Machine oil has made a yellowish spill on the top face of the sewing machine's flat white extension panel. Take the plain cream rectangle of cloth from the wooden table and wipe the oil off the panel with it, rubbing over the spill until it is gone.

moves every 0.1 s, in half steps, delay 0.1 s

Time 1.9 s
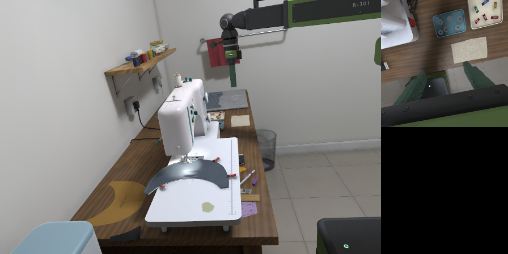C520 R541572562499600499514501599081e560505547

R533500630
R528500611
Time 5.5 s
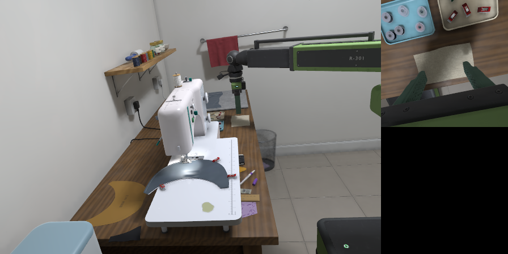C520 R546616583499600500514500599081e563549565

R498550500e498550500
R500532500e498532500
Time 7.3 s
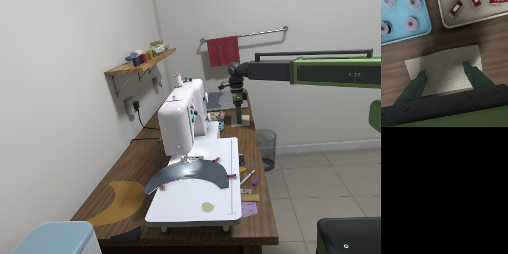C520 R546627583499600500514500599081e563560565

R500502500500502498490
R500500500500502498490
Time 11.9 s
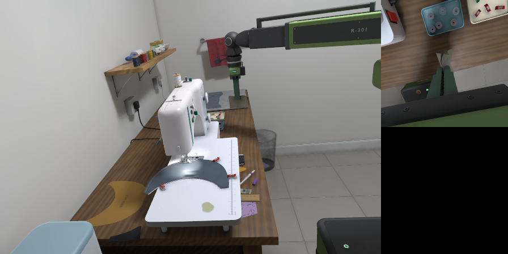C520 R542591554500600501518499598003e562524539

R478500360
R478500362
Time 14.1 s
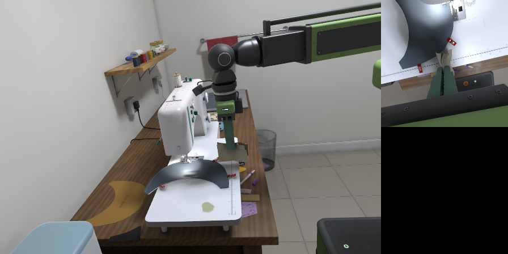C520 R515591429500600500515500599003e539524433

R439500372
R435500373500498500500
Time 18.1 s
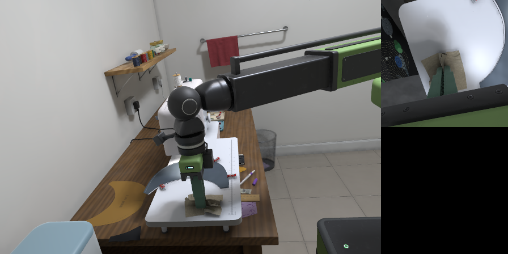C520 R490606388500600500514500599003e513540397

R510502464
R528502471
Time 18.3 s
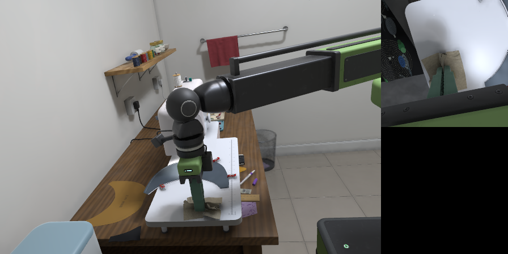C520 R490606385500600500514500599003e513540395

R544502481
R553502490
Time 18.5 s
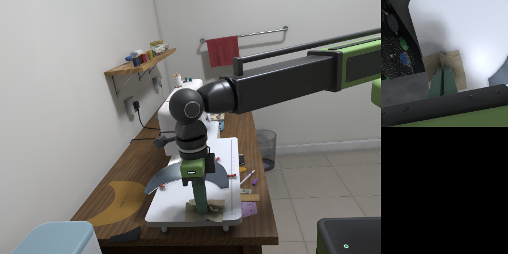C520 R493606384499600500514500599003e516539393

R548502507
R536502523
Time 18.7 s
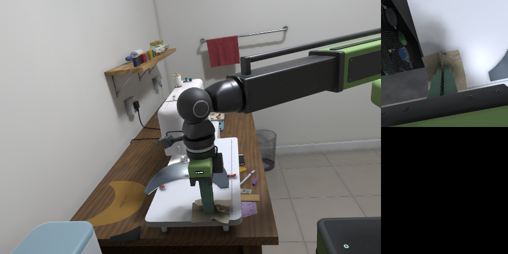C520 R497606384499600500514500599003e521539394

R520502537
R505502546
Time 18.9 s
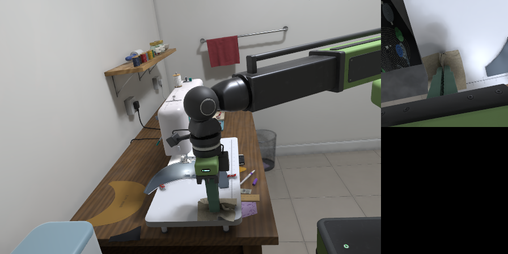C520 R500606386499600499514501599003e523540396

R483502543
R461502535
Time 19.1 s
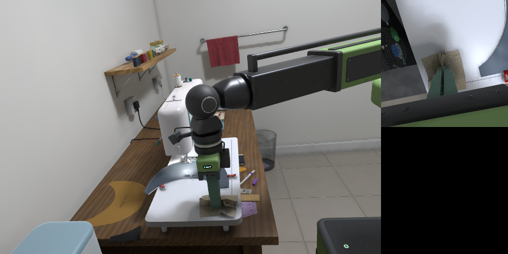C520 R500606389500600499514501599003e523540399

R443502523
R435502510
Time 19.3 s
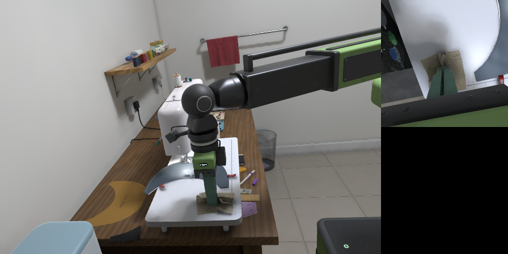C520 R496606392500600500514500599003e519540401

R442502491
R453502471
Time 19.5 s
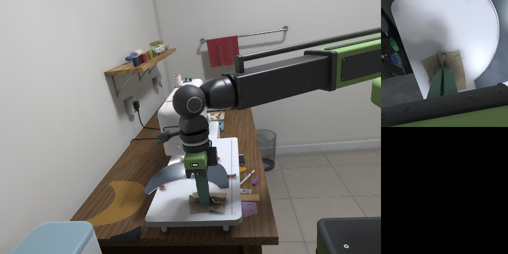C520 R491606392500600500514500599003e514540400

R472502454
R489502445
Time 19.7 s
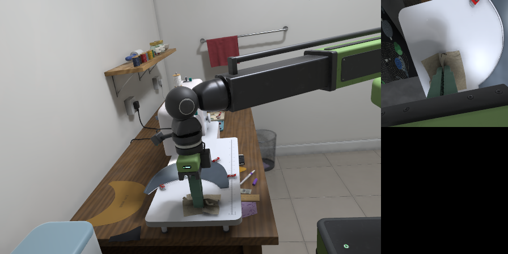C520 R488606389500600500514500599003e511540397

R516502449
R542502459
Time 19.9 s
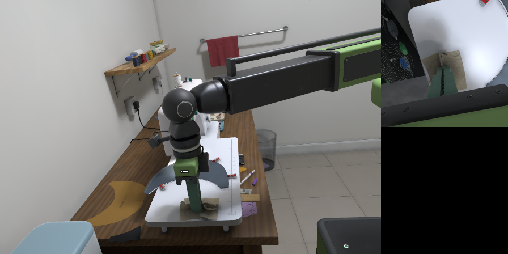C520 R489606384500600500514500599003e511540394

R563502474
R571502489
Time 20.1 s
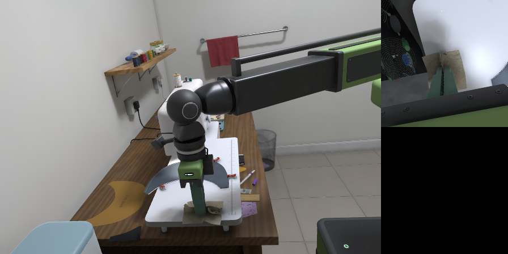C520 R493606382499600500514500599003e516539392

R561502513
R544502535
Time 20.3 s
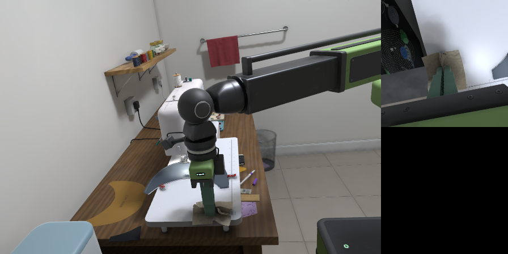C520 R499606382499600500514500599003e522539392

R525502553
R506502562
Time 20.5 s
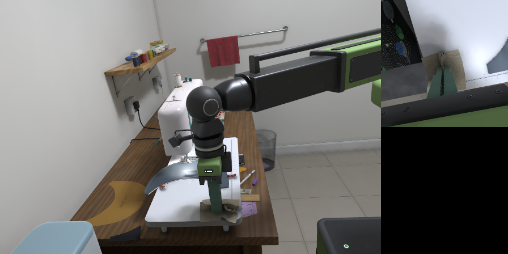C520 R501606386499600499514501599003e524540396

R477502558
R451502546
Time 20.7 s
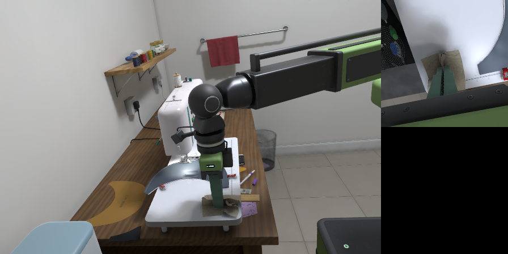C520 R501606390500600499514501599003e524540400

R430502529502500500500
R423502510
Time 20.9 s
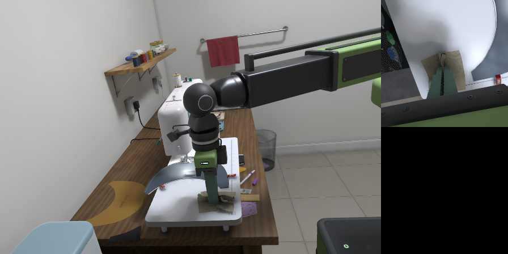C520 R496606393500600500514500599003e519540402

R433502484
R449502460
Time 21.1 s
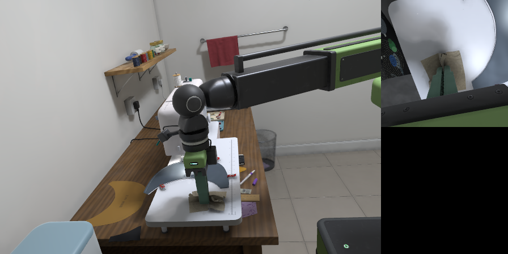C520 R490606393500600500514500599003e513540401

R470502440
R491502429
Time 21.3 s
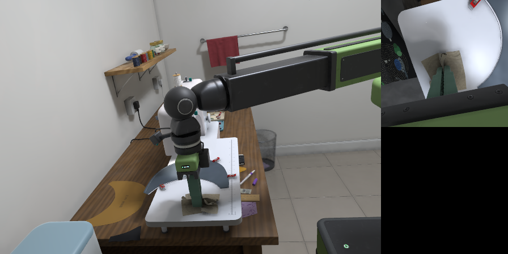C520 R487606389500600500514500599003e510540397

R520502436
R545502450
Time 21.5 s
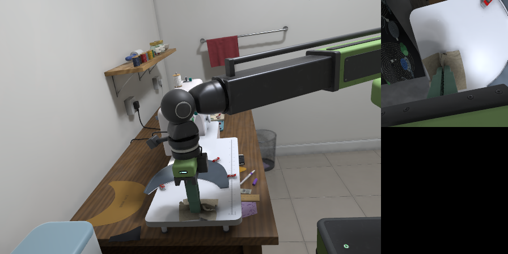C520 R488606383500600501514499599003e511540392

R566502469
R575502488
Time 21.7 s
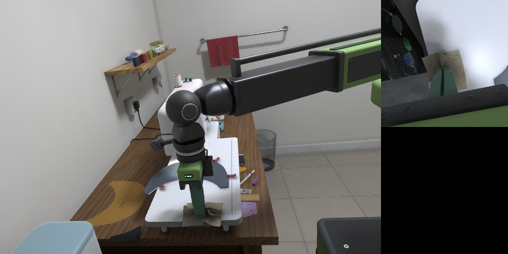C520 R493606380499600500514500599003e516539390

R566502518
R550502547
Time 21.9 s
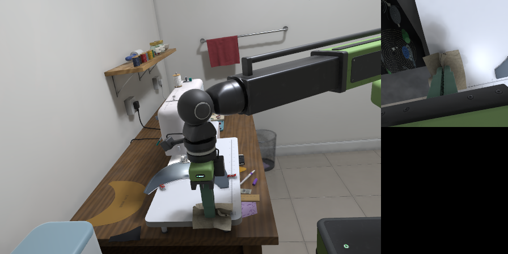C520 R499606381499600500514500599003e522539391

R527502569
R506502576
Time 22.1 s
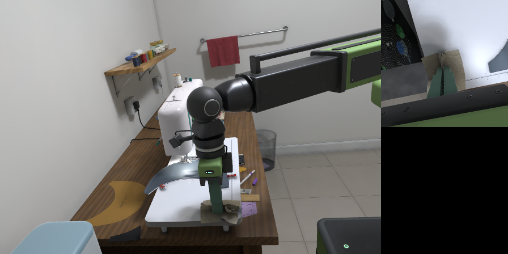C520 R502606385499600500514500599003e525540395

R478502568
R460502551
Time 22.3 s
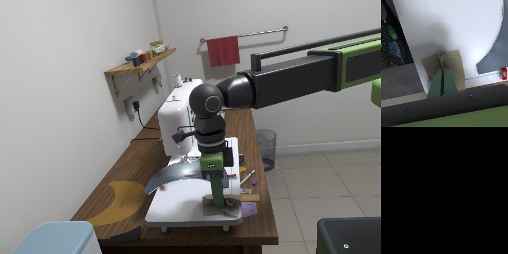C520 R501606391500600500514500599003e524540401

R460502531
R472502515
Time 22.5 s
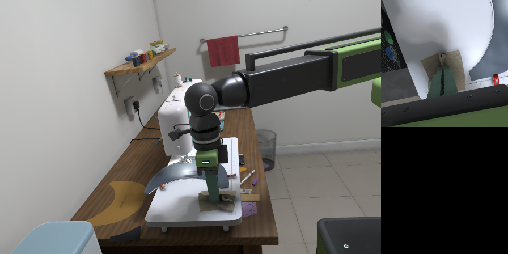C520 R498606394500600500514500599003e521540403

hold
hold
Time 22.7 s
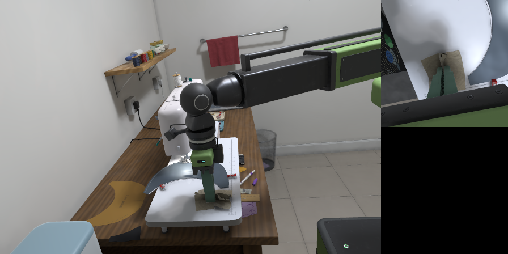C520 R497606395500600500514500599003e520540403

R494502503
hold
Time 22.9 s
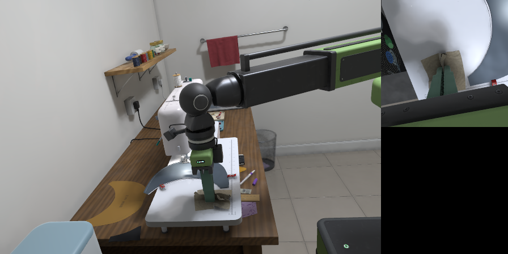C520 R497606395500600500514500599003e520540403

R496498503
R494484503e500482502
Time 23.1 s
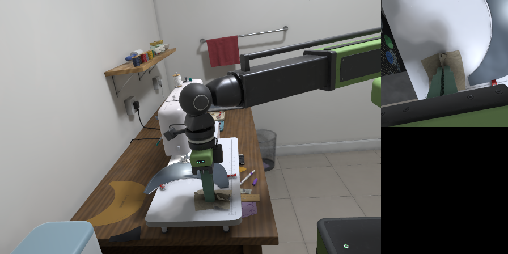C520 R497606395500600500514500599003e520539403

R496464503e498464502
R498444502e500448502
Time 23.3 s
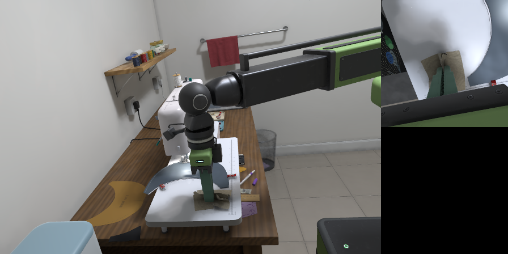C520 R496605395500600500514500599003e520537403

R500432502e500442502
R500432500e500440500
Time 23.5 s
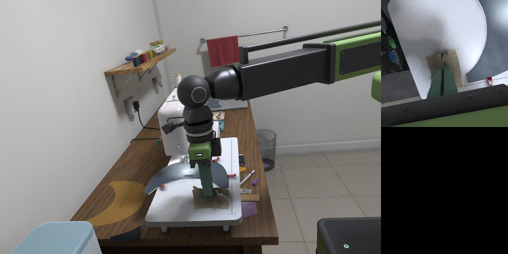C520 R496599395500600500514500599003e520532403

R500440500e500440500
R500456500e500456500
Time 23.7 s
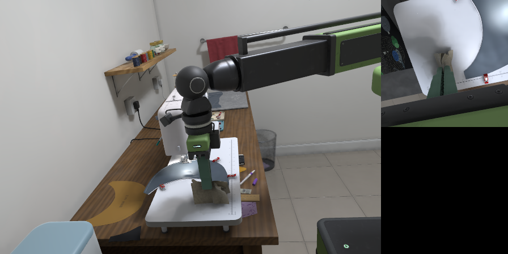C520 R496594395500600500514500599003e520527403

hold
hold
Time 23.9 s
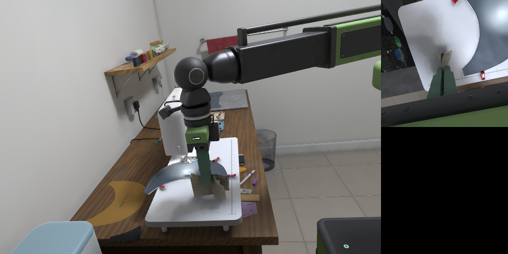C520 R496591395500600500514500599003e520524403

hold
R500500500
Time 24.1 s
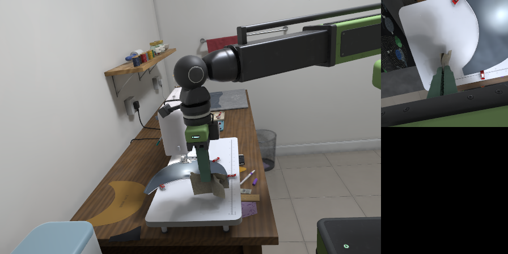C520 R496591395500600500514500599003e520524403

hold
hold
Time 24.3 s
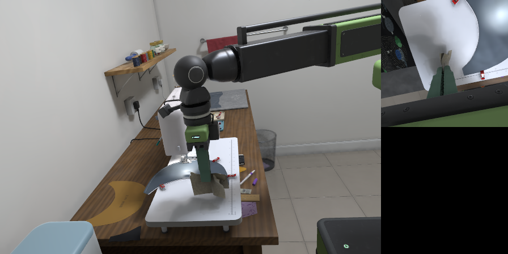C520 R496591395500600500514500599003e520524403

hold
hold
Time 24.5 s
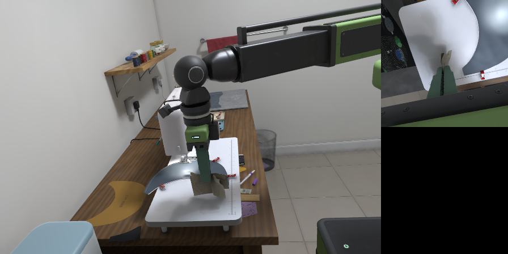C520 R496591395500600500514500599003e520524403

hold
hold
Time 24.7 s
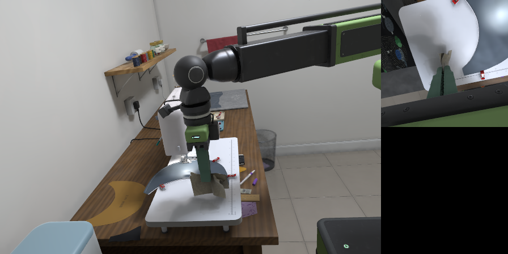C520 R496591395500600500514500599003e520524403

R514498522
R530498546
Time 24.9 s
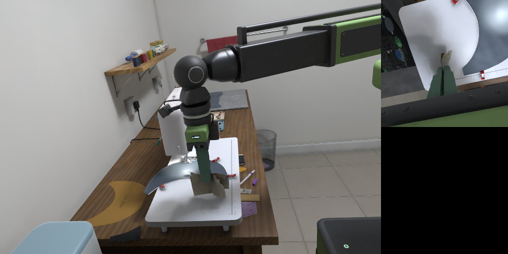C520 R496591396500600500514500599003e520524404

R551500581
R565500603
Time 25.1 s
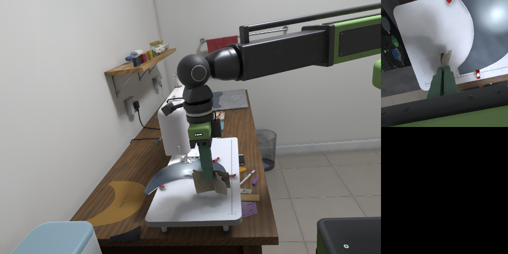C520 R500591401500600500514500599003e524524409

R570500620
R569500629
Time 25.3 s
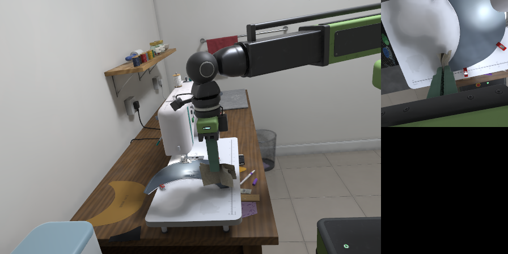C520 R505591411500600500514500599003e530524418

R566498633
R564500634
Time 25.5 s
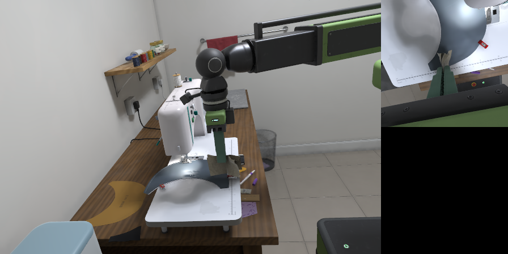C520 R511591422500600500514500599003e535524428

R558500635
R554500637
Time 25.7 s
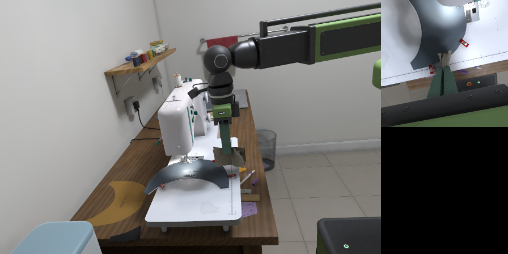C520 R516591433500600499514501599003e541524437

R550500638
R547500640
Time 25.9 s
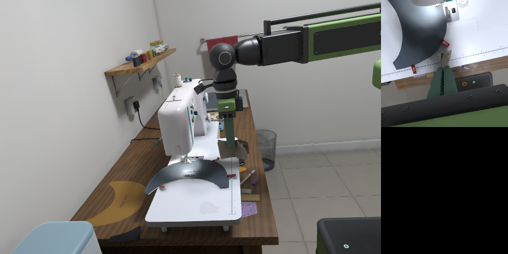C520 R520591444500600499514501599003e545524447

R545500641
R541500641
